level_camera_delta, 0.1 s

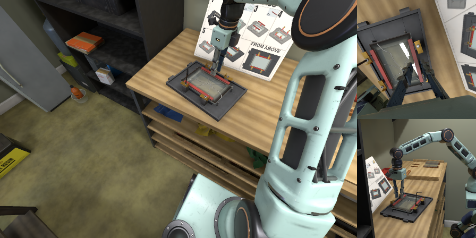R 172 438 541, 1 100 -1, 69 0 73, 27. Base. Head 30 58. Camera 1392, 0 85 53, 100 0 0

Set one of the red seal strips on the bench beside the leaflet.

R500519499500500500501 B500500500
